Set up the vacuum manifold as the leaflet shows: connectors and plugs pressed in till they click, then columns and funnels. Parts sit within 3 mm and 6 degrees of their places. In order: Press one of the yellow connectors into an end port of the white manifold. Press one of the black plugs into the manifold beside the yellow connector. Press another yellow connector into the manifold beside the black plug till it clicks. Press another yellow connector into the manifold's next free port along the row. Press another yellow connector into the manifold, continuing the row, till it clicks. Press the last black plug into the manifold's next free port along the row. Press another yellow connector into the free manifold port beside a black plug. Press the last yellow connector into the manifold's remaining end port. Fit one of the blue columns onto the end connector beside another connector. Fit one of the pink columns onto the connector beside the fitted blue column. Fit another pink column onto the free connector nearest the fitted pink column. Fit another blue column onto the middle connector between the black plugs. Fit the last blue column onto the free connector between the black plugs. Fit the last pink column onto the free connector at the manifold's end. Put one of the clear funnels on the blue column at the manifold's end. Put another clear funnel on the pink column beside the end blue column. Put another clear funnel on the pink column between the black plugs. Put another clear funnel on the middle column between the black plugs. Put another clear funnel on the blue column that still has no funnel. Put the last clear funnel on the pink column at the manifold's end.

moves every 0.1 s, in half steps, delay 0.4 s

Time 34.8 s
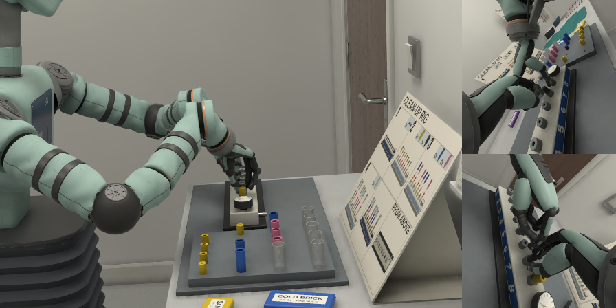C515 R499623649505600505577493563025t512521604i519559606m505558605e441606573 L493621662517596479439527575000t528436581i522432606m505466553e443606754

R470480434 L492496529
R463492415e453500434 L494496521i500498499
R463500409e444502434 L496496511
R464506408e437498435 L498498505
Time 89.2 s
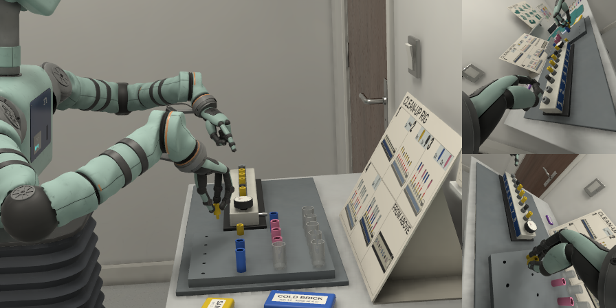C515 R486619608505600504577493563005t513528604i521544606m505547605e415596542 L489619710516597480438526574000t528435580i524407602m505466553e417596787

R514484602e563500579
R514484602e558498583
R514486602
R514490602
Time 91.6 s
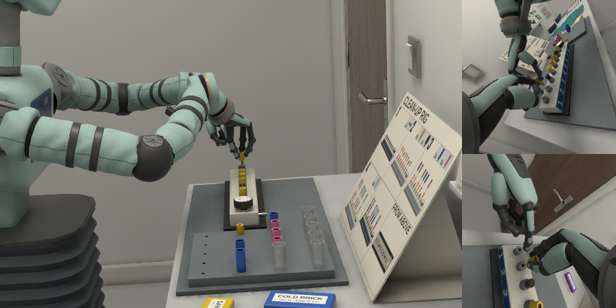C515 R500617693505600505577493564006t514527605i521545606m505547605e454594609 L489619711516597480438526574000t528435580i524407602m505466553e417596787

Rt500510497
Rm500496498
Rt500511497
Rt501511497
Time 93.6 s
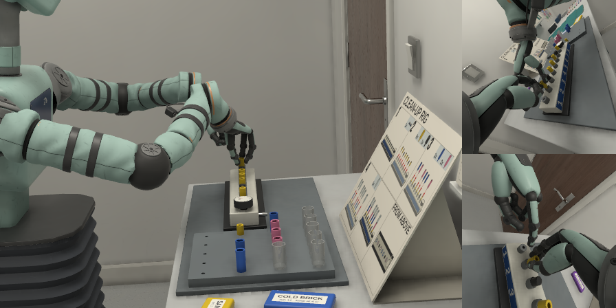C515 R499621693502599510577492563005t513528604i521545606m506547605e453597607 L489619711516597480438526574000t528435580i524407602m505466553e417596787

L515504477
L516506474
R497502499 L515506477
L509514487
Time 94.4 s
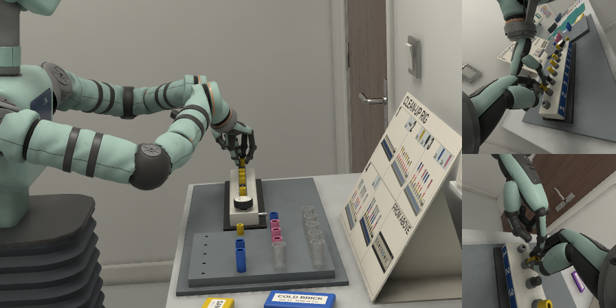C515 R499621693502600510577492563005t513528604i521545606m506547605e453597608 L493622705516597480438526574000t528435580i524407602m505466553e422600783

R498504501 L494544510i499508504
R498500501 L495544507i499512506
R498500501 L495542504i498518510
L498536501
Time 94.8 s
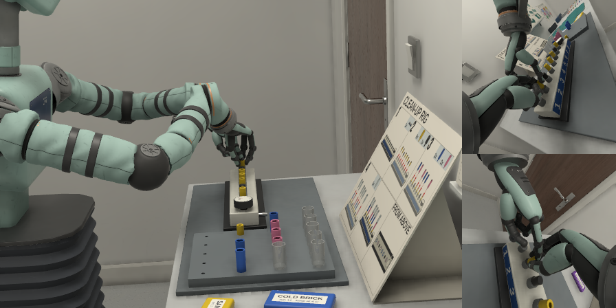C515 R499622693502600510577493563005t513528604i521545606m506548605e452598608 L492627706518596478439528574000t528435580i525397596m505466553e419603784

Ri498493498m499494497 Li497527516
L501526497i497531517
Li497534518
Rt501508498i499494498m500496498 L503522496i497537518
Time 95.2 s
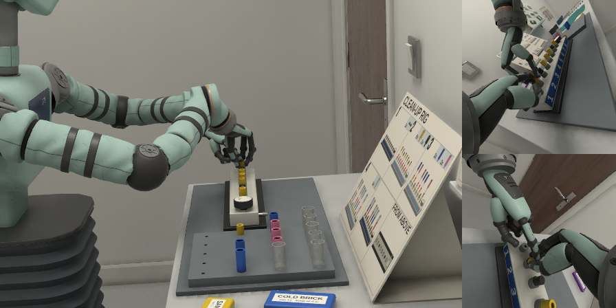C515 R499623693502600510577492563005t513528604i521545606m506548605e452598608 L491631708520595475439532573000t528435580i526386588m505466553e416605784

Rt500503499i499498499m500499499 L508504489i496539518
Rt500499500i500501500m500501500 L513484480i496541517
R501498497t500499500m500501500 L515472480i496538514
Rt500498500i500502500m500502500 L512468483i496534509
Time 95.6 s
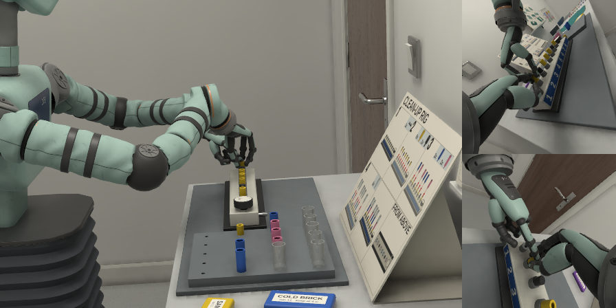C515 R499623693502600510577493563005t513529604i521546606m505548605e452598608 L491631708520594474439533572000t528435580i526385588m505466553e415606784

Rt500498500i500503500m500503500 L503470492i495532505
Rt500494500i500507499m500506500 L492472506i496524502e510482502
Rt500488500i500516499m500511501 L485480514505500502500i497516500
R496492500i499515499m500511501 L484486517i501492499
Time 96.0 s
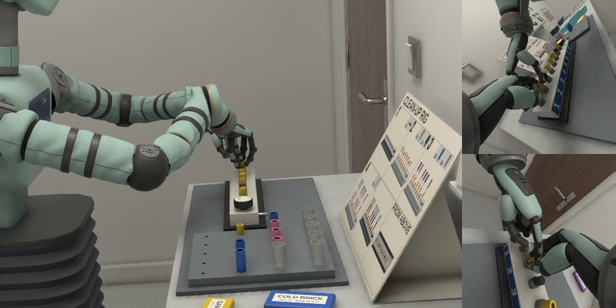C515 R499623693502600510577493563008t512527604i521547606m505549605e452598608 L493626705519595476439531573000t528435580i526406601m505466553e420603783

R496482497t500494500i499510499 L483488528i502480497
R497472493t500499500i499503500 L481492538i503479497
R497468470 L484496541i502485497
R496472442i500499500 L491498537i501492498
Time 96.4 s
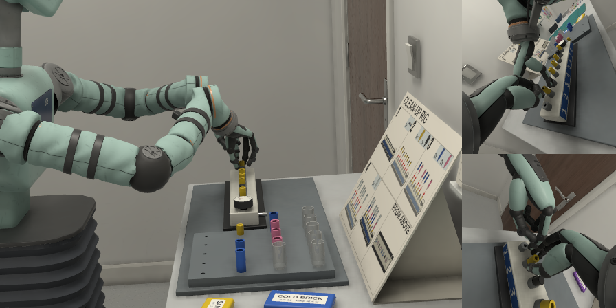C515 R500623693502600510577493563020t513521604i521554606m505555605e453599607 L493621706517596479438527574000t528436581i521432606m505466553e422599783

R495484416497500499500 L493498528
R495494398 L495498518i500498499
R494498392 L496498511
R493498390497500499500
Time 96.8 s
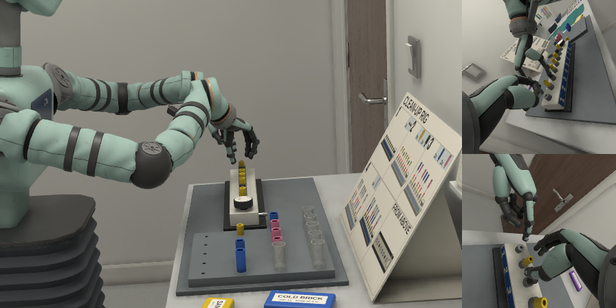C515 R499617689502599510577492563035t513516604i520563606m505563606e453596602 L490619715517597480438526574000t528435580i524411603m505466553e414595789

R494498392e465508419 L498498501
R494498392e460508422
R494498392498500501500
R494500392497500499500
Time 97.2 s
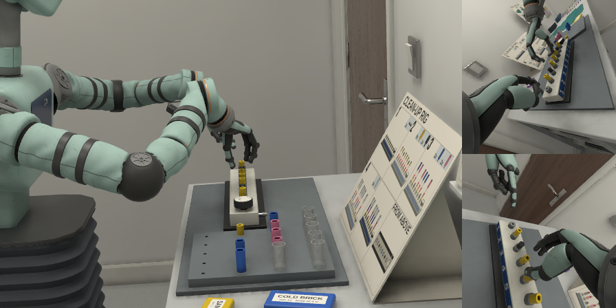C515 R499616670503600509577492563034t513516605i520562605m505563606e450597587 L489619719516597480438526574000t528435580i524408602m505466553e412594791

R494502392
R495506393
R494510401497500499500
R494514410e453504458
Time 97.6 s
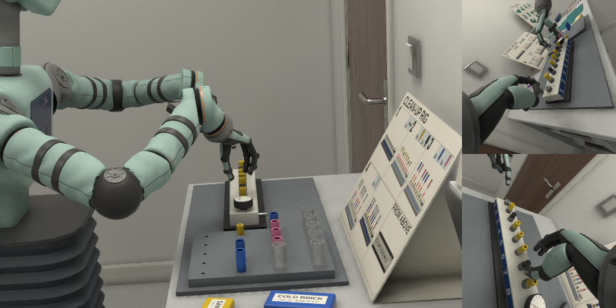C515 R498616643504600508577492563034t513516605i520562605m505563606e439598564 L489620719516597480438526574000t528435580i524408602m505466553e412594791

R496516428497500499500
R496518446
R497520466497502499500
R498522481
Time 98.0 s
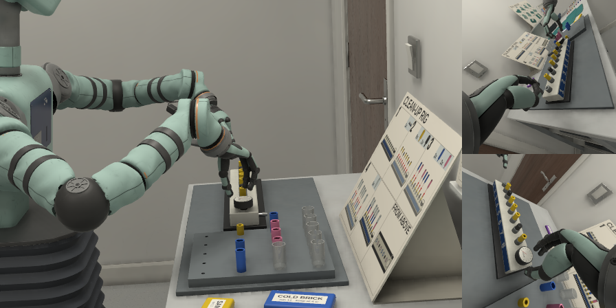C515 R497618623505600507577492563034t513516605i520562605m505563606e429597553 L489620719516597480438526574000t528435580i524408602m505466553e412594791

R498514492
R496508497
hold
R498498501
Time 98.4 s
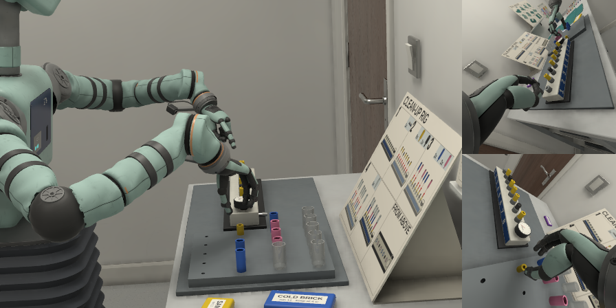C515 R496623610506600505577493563034t513516605i520562605m505563606e421599547 L489620719516597480438526574000t528435580i524408602m505466553e412594791

hold
hold
hold
hold
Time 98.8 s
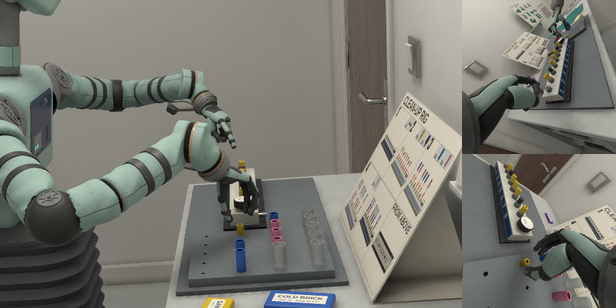C515 R496625609505600505577493563034t513516605i520562605m505563606e421600547 L489620719516597480438526574000t528435580i524408602m505466553e412594791

R498496501 L497496499
L496496497
R498498501
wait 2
R497506499t500503500i500498500m500496499
R497516499t500505500i500495500m500494499
R498522501t500505500
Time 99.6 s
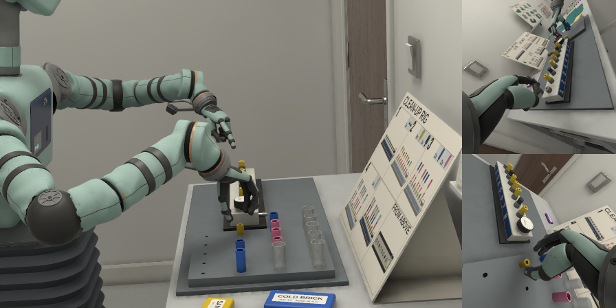C515 R496625610505600505577493563034t513516605i520562605m505563606e421600548 L489619719516597480438526574000t528435580i524408602m505466553e412594791

R498520501t500505500i500496500m500495500
R497516499t500504500i500495500m500496500
R497510499t500504500m500496500
R498506501t500504500i500495500m500495500
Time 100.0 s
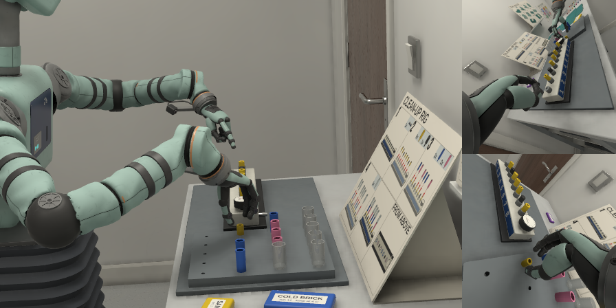C515 R496629610505600505577493563026t513519605i520559605m505558605e420602548 L489619719516597480438526574000t528435580i524408602m505466553e412594791

Rt500504500i500495500
Rt500505500i500495500m500496500
R497498499t500505500i500495500m500495500
R497496499t500505500i500495500
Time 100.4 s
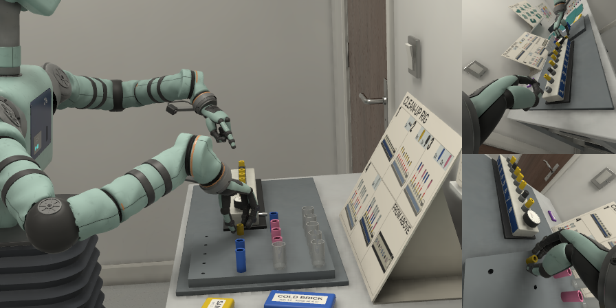C515 R496631610505600505577493563018t513523605i520554605m505554605e420603548 L489619719516597480438526574000t528435580i524408602m505466553e412594791

R497490499t500500499i500499500m500495500
R497482499t500504499i499498499m500499499
R498474501t501509497i499497498m500498498
R499458512t501512497i499496499m500498498
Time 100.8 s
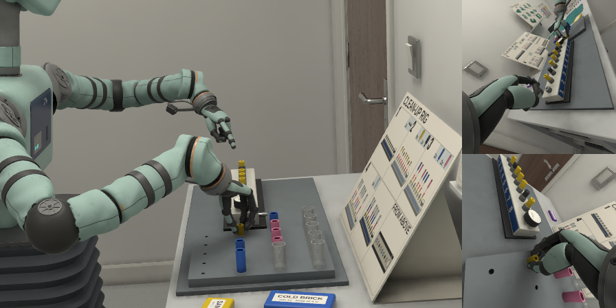C515 R496632610505600505577493563009t513528605i520549606m505549605e419604548 L489619719516597480438526574000t528435580i524408602m505466553e412594791

R500444527t501509498
R500440555 L498498501
R500444582i499495498e558484543
R501456598t500508497m500496498e565492555
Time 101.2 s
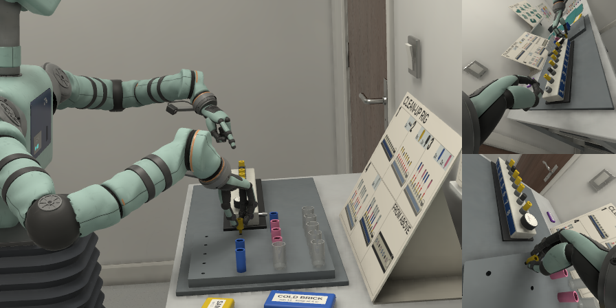C515 R496626611505600505577493563007t513529604i520549605m505548605e421600548 L489619719516597480438526574000t528435580i524408602m505466553e412594791

R501468604t501509497i499495498e564492564
R501480604t501510497e559496571
R501488604i499494498m500495498
R500494605t501510497
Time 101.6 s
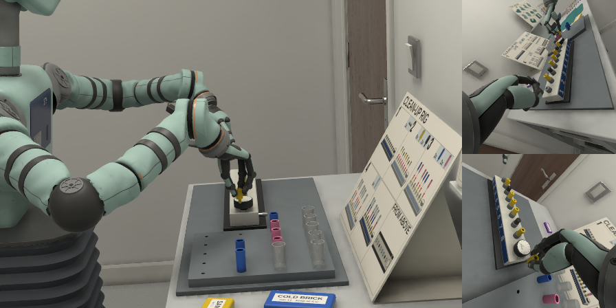C515 R497616624505600504577493563007t513529605i520549606m505548605e429597553 L489620719516597480438526574000t528435580i524408602m505466553e412594791

R500496606
R502498606
R500498606
R500498605
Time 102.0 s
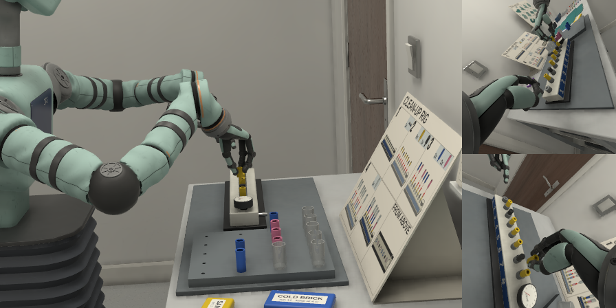C515 R498613651505600504577493563006t513529604i521548605m505548605e445595572 L489620719516597480438526574000t528435580i524408602m505466553e412594791

R501496602
R501496598
R501498589
R501500575
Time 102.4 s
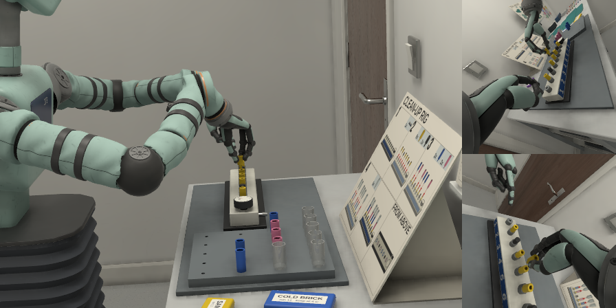C515 R498613675505600504577494563006t513529604i521548605m505548605e453593592 L489620719516597480438526574000t528435580i524408602m505466553e412594791

R499504558
R500512538
R499516521
R499512507
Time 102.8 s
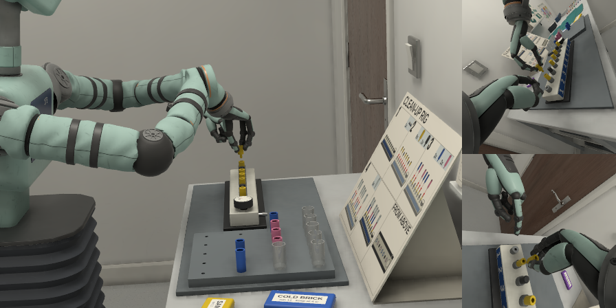C515 R499613694505600504577494563006t513529604i521548605m505548605e455591607 L489620719516597480438526574000t528435580i524408602m505466553e412594791

R498506501
R497502499
hold
hold
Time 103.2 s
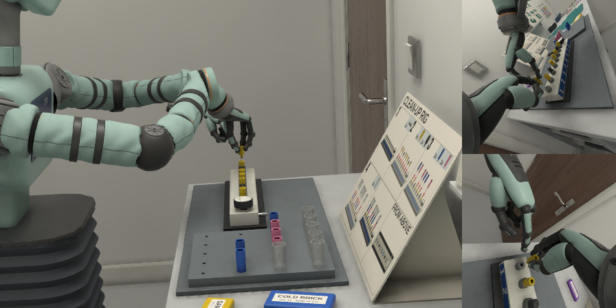C515 R499616702505600504577493563006t513529604i521548605m505548605e454591617 L489620719516597480438526574000t528435580i524408602m505466553e412594791

hold
Rt502511496
hold
R497496495
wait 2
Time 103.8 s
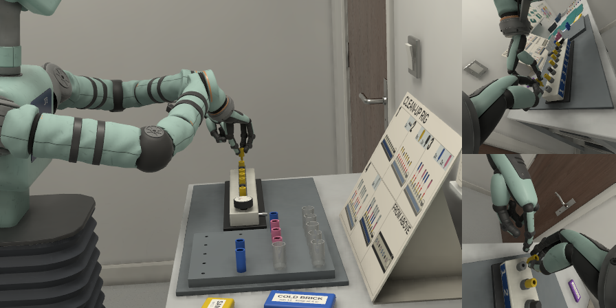C515 R499617702505600505577493563006t513529604i521548605m505548605e454591617 L489620719516597480438526574000t528435580i524408602m505466553e412594791

hold
hold
hold
hold
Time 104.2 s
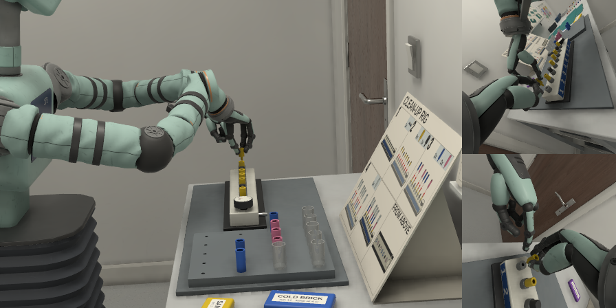C515 R499617702505600505577493563006t513530604i521549605m505548605e454591617 L489620719516597480438526574000t528435580i524408602m505466553e412594791

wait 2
R496502497
R496508495
R496510497
R496508497
R496504497
R499504498
R499504498
R498504496
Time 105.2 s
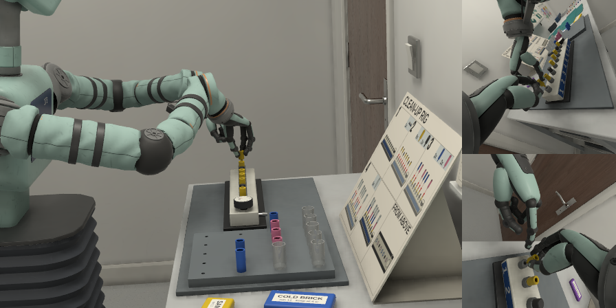C515 R499619702505600505577493563006t513530604i521549605m505548605e454593616 L489620719516597480438526574000t528435580i524408602m505466553e412594791

R498504496
R498506496
hold
Rt502509497
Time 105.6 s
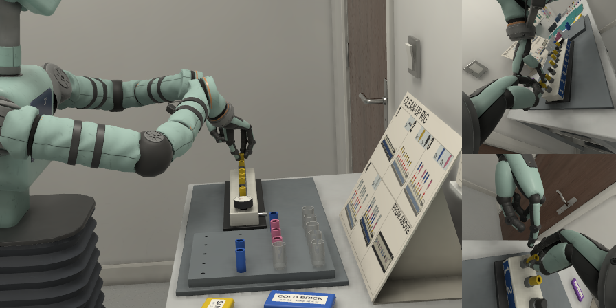C515 R499620702505600505577493563006t513530604i521549605m505548605e453593616 L489620719516597480438526574000t528435580i524408602m505466553e412594791

hold
hold
L507498488
L515502477
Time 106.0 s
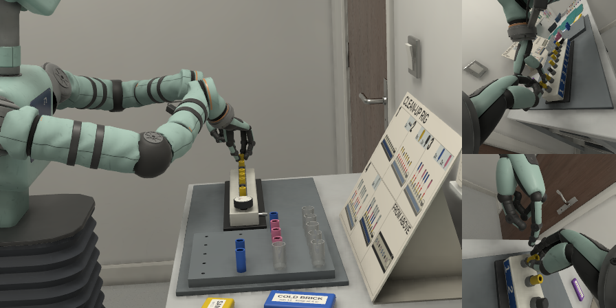C515 R499621701506600505577493563006t513530604i521549605m505548605e453594616 L489620719516597480438526574000t528435580i524408602m505466553e412594791

L518504473
L515506477
L507514488
R497504499 L501522497
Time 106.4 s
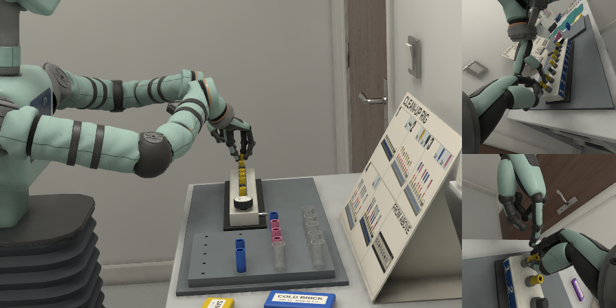C515 R499621701506600505577493563006t514529604i521548605m505548605e453594616 L490620718516597480438526574000t528435580i524408602m505466553e413595790

R497506499 L495528504
R497506499 L492534506
L493542508i499504502
R496506502 L495546509
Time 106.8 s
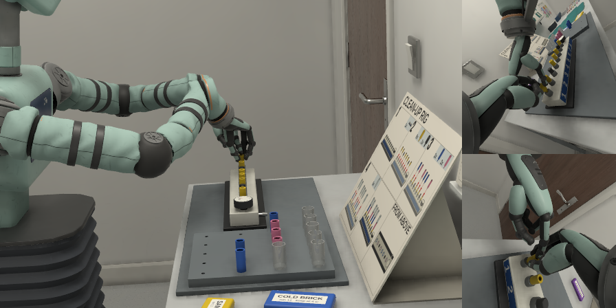C515 R499621701506600505577493563006t514529604i521548605m505548605e453594616 L493622714516597480438526574000t528435580i524407602m505466553e417598787

R496508502 L495548507i499514507
L496546506
L499538503i498523514
Li497526516
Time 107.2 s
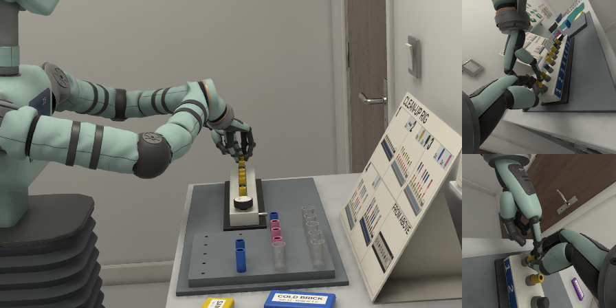C515 R499622701506600505577492563006t514530604i521548605m505548605e453594616 L492627715518596477439529574000t528435580i526394595m505466553e414601787

Li496531517
Li496535518
R498500501t501507498i499495498m500496498 L501520497i496537518
Rt500502499i500498499m500499499 L506504490i495540518
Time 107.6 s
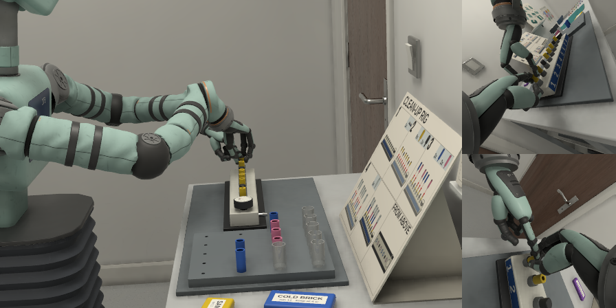C515 R499623701506600505577493563006t513530604i521548605m505548605e453595616 L491631717520595475439532573000t528435580i527385587m505466553e411604787

R500498500t500499500i500501500m500501500 L512484483i495540518
Rt500499500i500502500m500501500 L513472480i495540514
Rt501498500i500502500m500502500 L512466483i495535509
Rt500498500i500503500m500503500 L502468495i495534505
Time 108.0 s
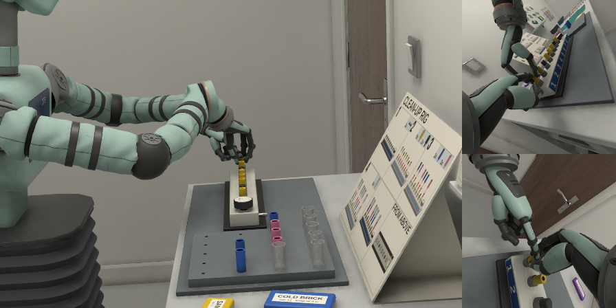C515 R499623701506600505577493563006t513530604i521548605m505548605e453595616 L491631716520594474440533573000t528435580i527387589m505466553e411604787

Rt500494500i500507500m500507500 L492474506i495527502
Rt500488500i499513500m500511500 L484480512
R495492498t500488500i499512500m500512500 L479484517i501490499
R496482497t500492500 L472482525i503481498e475488517
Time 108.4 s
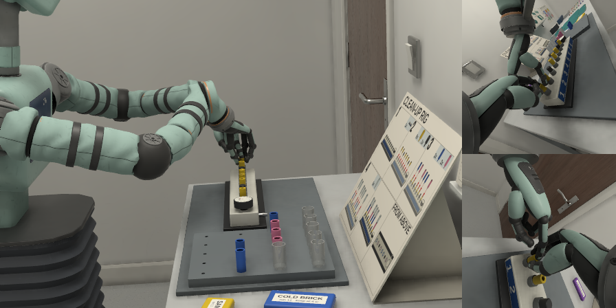C515 R499623701505600505577493563010t513528604i521550605m505550605e453595616 L494624713518596477439529574000t528435580i524414604m505466553e417600786

R498474492i500503500 L466476534i504480497
R497470470500502500500 L455470544i502487498
R496470446500506500500 L448466549i502490497
R496480422500508500500 L449466547i501493498
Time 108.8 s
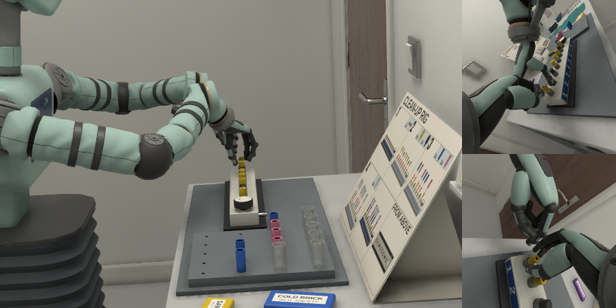C515 R499623702505600505577493563030t513518604i520561605m505560605e453595616 L492620716517596480438526574000t528436581i520433606m505466553e416595788

R496492404498508501500 L452470543
R497496397498508501500 L460474537
R496498395500508500500 L469478528
R496498395500506500500 L477484522
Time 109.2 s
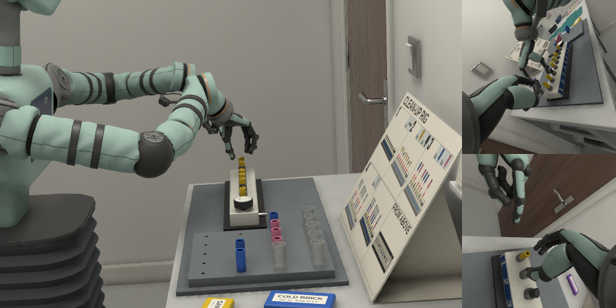C515 R499617696506600505579493561037t513515604i520564605m505564605e454593611 L483614726517597480438526574000t528435580i524412604m505466553e404588795

R496498395499506503500e474510419 L481488516
R497498397499508503500 L486492509
R495498398498508501500 L493494503
R496498395498508501500
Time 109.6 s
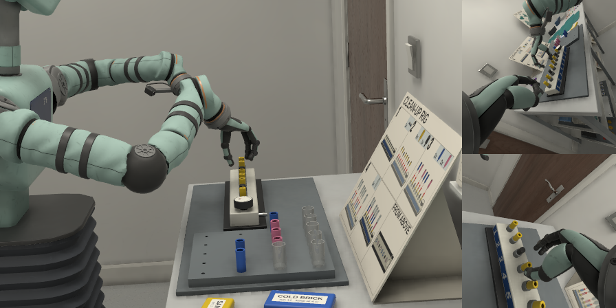C515 R498616671507600504582492556037t513514604i520564605m505564605e450596587 L474608735517597480439526574000t528435580i524408602m505466553e391577800

R496498395500508500500 L497498499
R497498397500508500500
R495496398498508501500
R495496398498508501500
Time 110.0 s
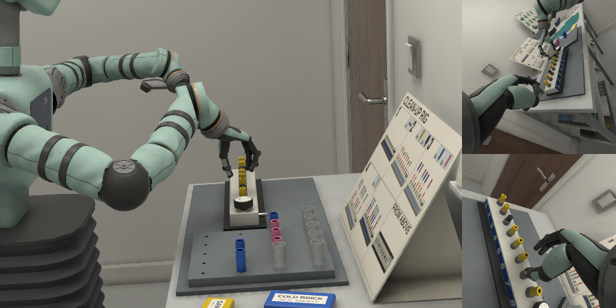C515 R498616651506600504585493552037t513514604i520564605m505564605e445596573 L472607737517597480438526574000t528435580i524408602m505466553e389577800

R497498397500508500500e445494447
R495498398500508500500e445494451
R495498398498508501500
R495496398498508501500
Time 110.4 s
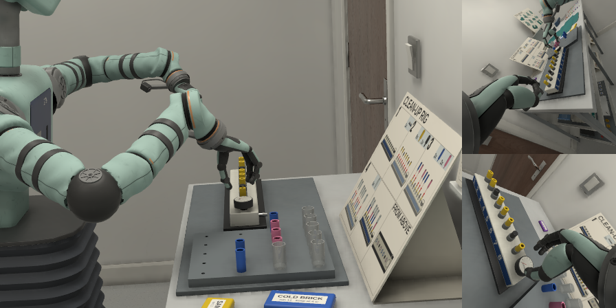C515 R497616628507600503588493547037t513514604i520564605m505564605e434594557 L472607737516597480438526574000t528435580i524408602m505466553e389577800

R496496400500508500500
R497498406500506500500
R496498413500508500500
R496502428500508500500
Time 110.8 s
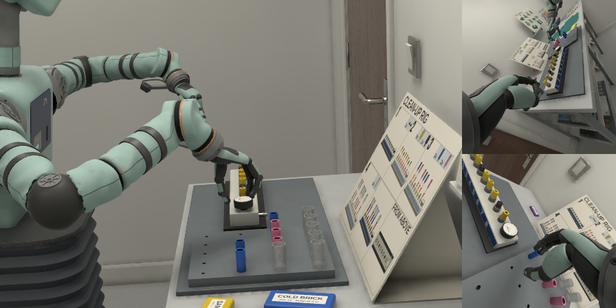C515 R497616603506600503591493541037t513514604i520564605m505564605e418591542 L472607737516597480438526574000t528435580i524408602m505466553e389577800

R498508445498508501500
R497514466498508501500e488508497
R498516481500508500500
R498512492
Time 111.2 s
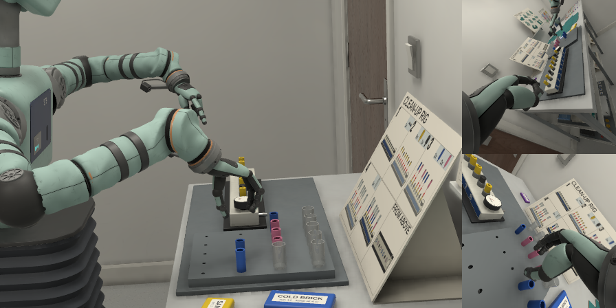C515 R496615584507600503593493536037t513514604i520564605m505564605e410587537 L472607736516597480438526574000t528435580i524408602m505466553e389577800

R496506497
R497502499
hold
hold
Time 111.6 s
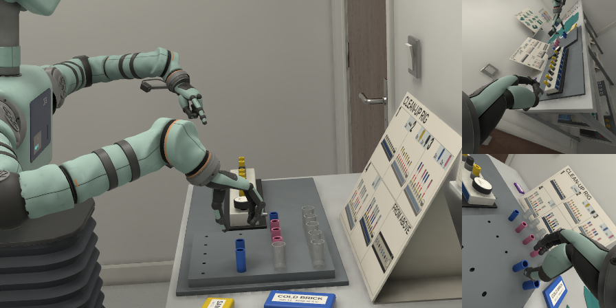C515 R496619576506600502595493531037t513514604i520564605m505564605e406588536 L472607736516597480438526574000t528435580i524408602m505466553e389577800

R498496501
hold
hold
R498498501
